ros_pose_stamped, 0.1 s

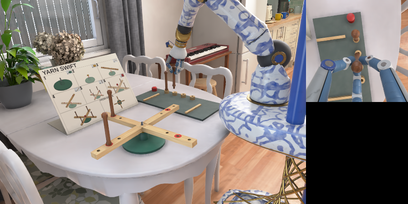R 577 -112 153, 33 -7 -94, -64 -75 -17, 8, tips 0 -13 145, 11 7 145, -10 6 145. Base. Camera -166 961 499, 60 -71 -37, -78 -63 -6
pose: {position: {x: 0.5772, y: -0.1124, z: 0.1530}, orientation: {x: -0.919, y: 0.355, z: -0.170, w: 0.026}}
gripper: {position: 0.0084}
thumb: {thumb_x: 0.0000, thumb_y: -0.0125, thumb_z: 0.1454}
index: {index_x: 0.0106, index_y: 0.0066, index_z: 0.1453}
middle: {middle_x: -0.0099, middle_y: 0.0059, middle_z: 0.1452}
base: {forward: 0.0000, left: 0.0000, turn_left: 0.000}

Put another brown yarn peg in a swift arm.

pose: {position: {x: 0.5552, y: -0.0806, z: 0.1705}, orientation: {x: -0.936, y: 0.312, z: -0.161, w: 0.028}}
gripper: {position: 0.0000}
thumb: {thumb_x: 0.0000, thumb_y: 0.0040, thumb_z: 0.1359}
index: {index_x: -0.0104, index_y: -0.0069, index_z: 0.1303}
middle: {middle_x: 0.0111, middle_y: -0.0057, middle_z: 0.1307}
